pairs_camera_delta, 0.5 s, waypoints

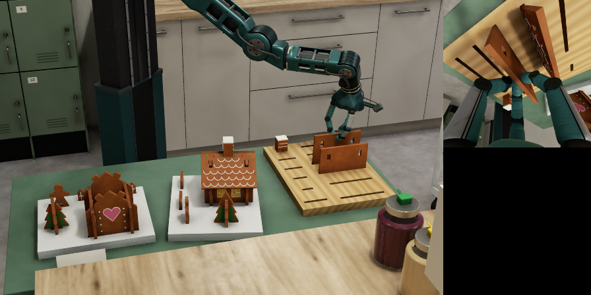R 355 -40 2000, -24 89 39, -69 13 -71, 3, tips 0 -7 150, 13 7 153, -6 3 151. Base. Camera 1030, -1 -88 -47

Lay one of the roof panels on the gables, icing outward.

position x=-33 y=-75 z=-56 rotation rx=-20.1 ry=-6.4 rz=-4.1 grip=+8 thumb thumb_x=+0 thumb_y=+14 thumb_z=-9 index index_x=-28 index_y=-16 index_z=-19 middle middle_x=+21 middle_y=-12 middle_z=-17 | base forward=+0 left=+0 turn_left=+0.0
